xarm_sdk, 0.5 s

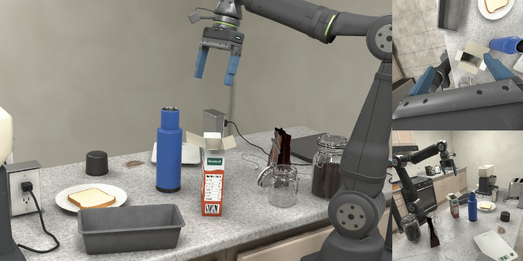R 250 -312 1305, 26 5 -96, 6 -100 -3, 110. Camera 1027 781 1566, -53 -80 -29, -84 55 4
arm.set_servo_cartesian([250.3, -312.0, 1305.2, -178.1, -15.5, 3.2])
arm.set_gripper_position(850)

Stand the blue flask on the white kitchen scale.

arm.set_servo_cartesian([202.1, -407.9, 1252.1, -177.7, -30.8, 6.2])
